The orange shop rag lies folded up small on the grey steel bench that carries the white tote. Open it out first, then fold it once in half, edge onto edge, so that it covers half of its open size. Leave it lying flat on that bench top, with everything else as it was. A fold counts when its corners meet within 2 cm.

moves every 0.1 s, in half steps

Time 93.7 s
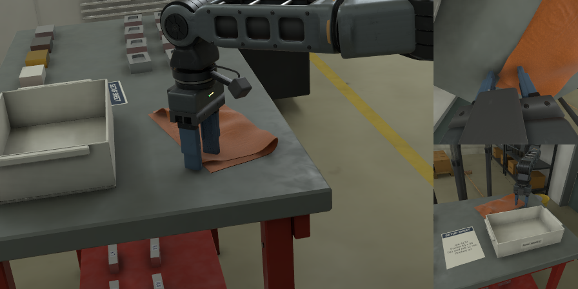C525 R490625490500600500548500588050e572560453

R509502513
R508500511498500501460
R508502511498500501490
R508502511498500501490
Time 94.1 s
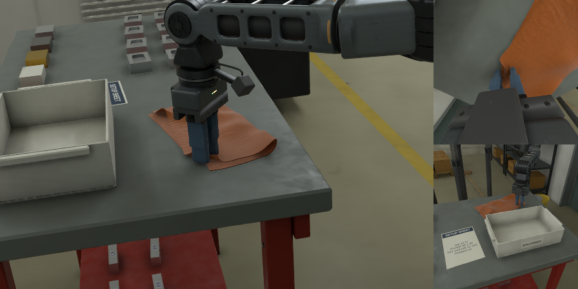C525 R491625492500600500548500588021e573561453

R507502510500500500492
R506502505
R505502504499500498495
hold
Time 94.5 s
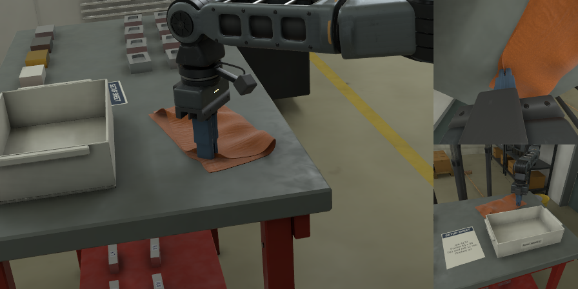C525 R492625494500600500548500588003e573561453

R502500503
R503492500
R504484502
R503474500
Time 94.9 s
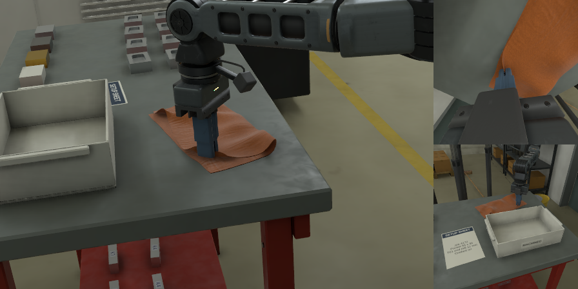C525 R492624494500600500548500588002e573561453

R501468502
R501476502
hold
hold
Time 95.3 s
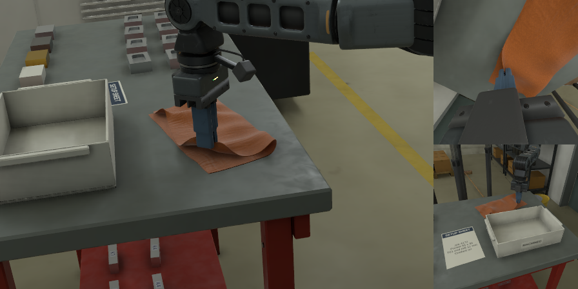C525 R492620494500600500548500588002e572559453

R506496491500494500500
R509498481501490502500e513498484
R511498478501488502500e513494481
R512498479500486500500e513498484
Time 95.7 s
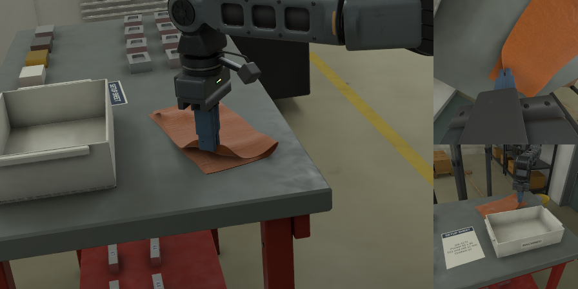C525 R493621491500600500544500590002e574558450

R511500478500486500500
R510500479500488500500
R508498487500492500500
hold
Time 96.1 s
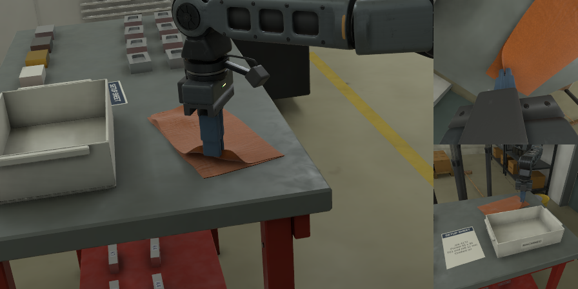C525 R495621487500600500535500594002e577559448

hold
hold
R500498497
R498500494500500500538
hold
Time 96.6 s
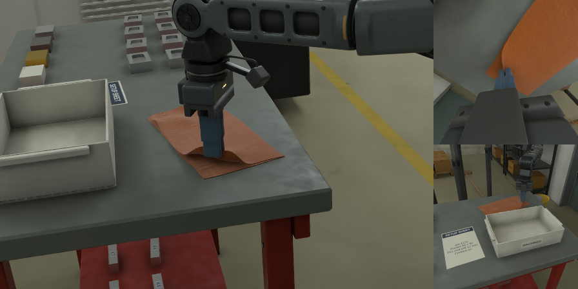C525 R495621486500600500535500594002e577559448

hold
hold
hold
hold
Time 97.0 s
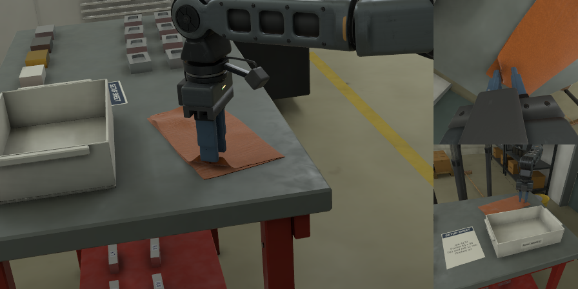C525 R495622486500600500535500594030e577559448

hold
hold
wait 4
R503492500500500500503
R501468502
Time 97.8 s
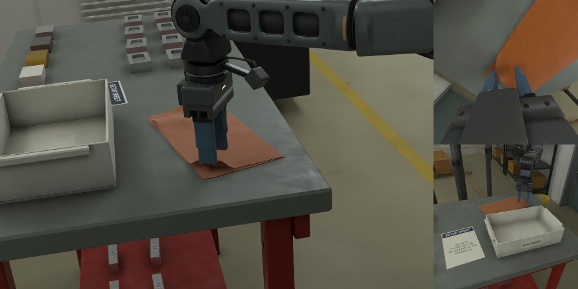C525 R495621486500600500535500594040e577559448

R502440503498504501507
R500432510498518501500
R500444517500536500504e493468505
R499456527500556500500e490472510
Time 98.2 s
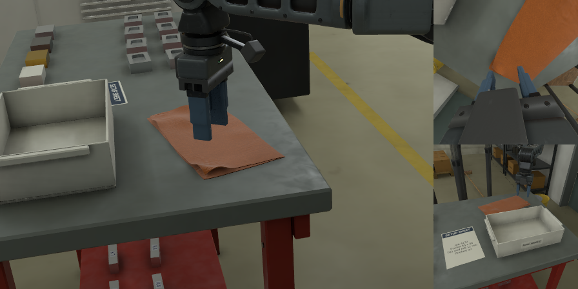C525 R495610488500600500547500589051e576553448

R498462533500570500504e488476514
R498468536500576500500e485482518
R498468536500578500500e484480516
R499468537498580501500e482482520
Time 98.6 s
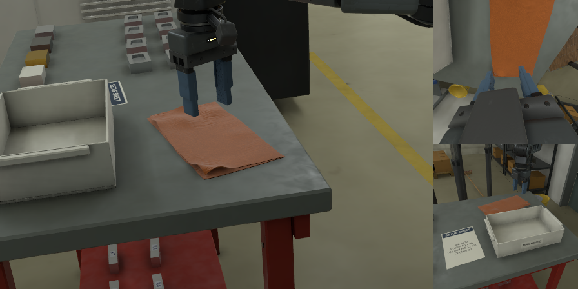C525 R494603495500600500585500553055e573548451

R498470536498578501500
R498464538500576500500
R499472537500576500500
R498468536498578501500
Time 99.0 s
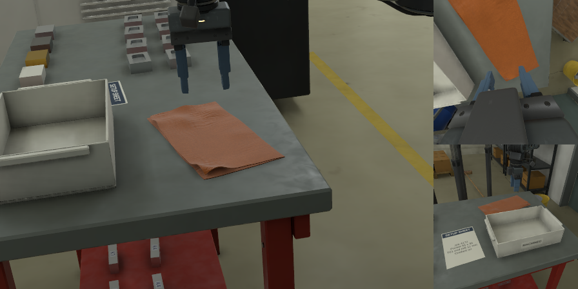C525 R493598501500600500600500507055e570546455

R498468536498576501500
R498468536500576500500
R499468537500576500500
R498470533500570500500e491470519
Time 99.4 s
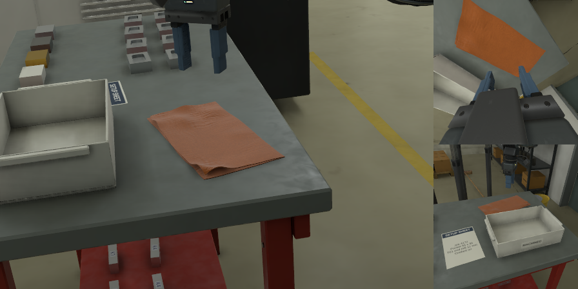C525 R493592509500600500585500448055e567543460

R499474527500560500500
R500482517500540500500
R502488513501526502500
R501492509501514502500
